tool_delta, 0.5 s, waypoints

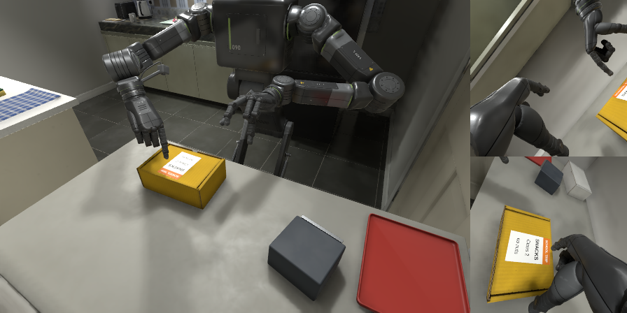R -237 393 572, -8 99 10, 59 12 -80, 71, tips 15 -12 123, 15 106 123, 7 44 74, -10 40 66, -22 39 60. L -1 340 544, -35 59 -73, 54 76 35, 96, tips 15 12 123, 24 -104 125, 6 -106 125, -10 -40 66, -21 -39 59. Base. Camera 537, -2 62 79, 100 3 0

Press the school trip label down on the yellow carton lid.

R489393476500500500501t501500500i500500500m500500500r500500500l500500500 L501499500t500500500i500499500m500500500r500500500l500500500 B500500500
